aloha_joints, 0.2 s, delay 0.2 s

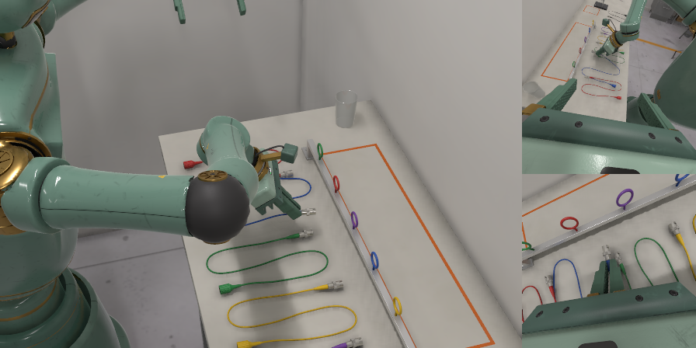R joints 115 34 -117 119 -154 87 81, 556 -154 55, 57 -9 -81, -18 -98 -1, 5. L joints 83 58 -40 104 -85 99 -71, 489 195 285, 1 -82 -57, -100 -1 1, 110. Torso joints 218. Camera 277 -1067 997, 17 72 -67, 97 -25 -2
[1.441, 1.017, -0.706, 1.810, -1.488, 1.731, -1.234, 1.00, 2.007, 0.594, -2.044, 2.075, -2.694, 1.515, 1.414, 0.05, 0.218]

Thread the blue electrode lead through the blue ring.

[1.437, 1.017, -0.708, 1.808, -1.489, 1.729, -1.236, 1.00, 2.094, 0.953, -2.109, 2.148, -2.620, 1.273, 1.137, 0.00, 0.219]
